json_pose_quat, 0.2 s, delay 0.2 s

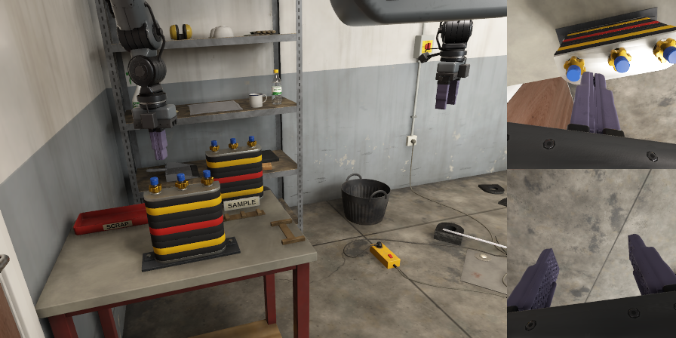R 360 -300 349, 0 0 -100, 65 -76 0, 76. L 195 545 303, 0 0 -100, -21 -98 0, 0. Base. Camera -668 358 573, 93 -5 -36, -7 -100 -5
{"right": {"position": [0.360, -0.300, 0.349], "rotation": [0.001, -0.937, -0.349, -0.002], "gripper": 0.076}, "left": {"position": [0.195, 0.545, 0.303], "rotation": [0.001, 0.995, -0.103, 0.002], "gripper": 0.000}, "base": [0.000, 0.000, 0.000]}

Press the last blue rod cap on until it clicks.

{"right": {"position": [0.360, -0.300, 0.348]}, "left": {"position": [0.220, 0.498, 0.362], "rotation": [0.001, 0.995, -0.104, 0.001], "gripper": 0.062}}
